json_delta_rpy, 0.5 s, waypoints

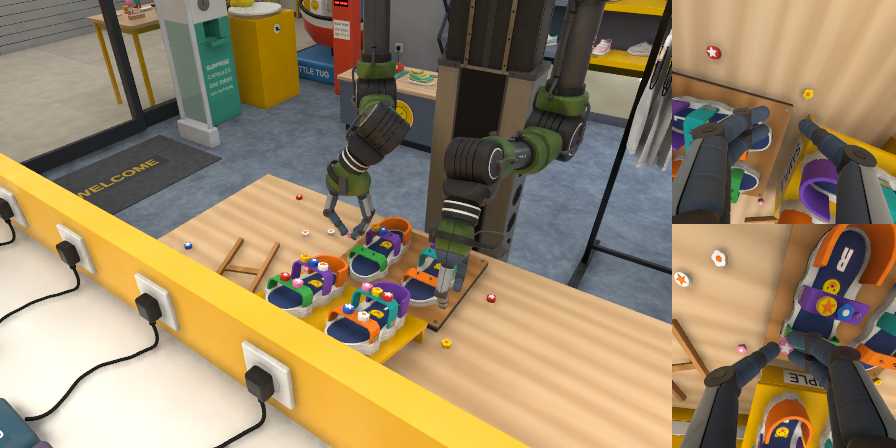R 428 -55 92, 7 7 -100, -37 93 4, 8, tips 0 -13 145, 12 12 146, -12 11 147. L 483 197 92, -1 0 -100, 98 19 -1, 32, tips 0 25 146, 12 -24 147, -12 -24 147. Base. Camera 1102 439 691, -64 -51 -57, -60 80 -3

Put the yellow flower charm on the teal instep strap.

{"right": {"position": {"x": 5.5, "y": 61.9, "z": -10.4}, "rotation": {"roll": -3.9, "pitch": 4.0, "yaw": 8.4}, "grip": 0.00, "thumb": {"thumb_x": 0.0, "thumb_y": 8.2, "thumb_z": -3.2}, "index": {"index_x": 0.0, "index_y": -5.4, "index_z": -2.1}, "middle": {"middle_x": 0.0, "middle_y": -6.9, "middle_z": -2.7}}, "left": {"position": {"x": 35.8, "y": 25.8, "z": -59.1}, "rotation": {"roll": 0.2, "pitch": -0.4, "yaw": -1.2}, "thumb": {"thumb_x": 0.0, "thumb_y": 0.5, "thumb_z": 0.0}, "index": {"index_x": 0.0, "index_y": -0.6, "index_z": 0.0}, "middle": {"middle_x": 0.0, "middle_y": -0.2, "middle_z": 0.0}}, "base": {"forward": -0.1, "left": -0.1, "turn_left": 0.0}}
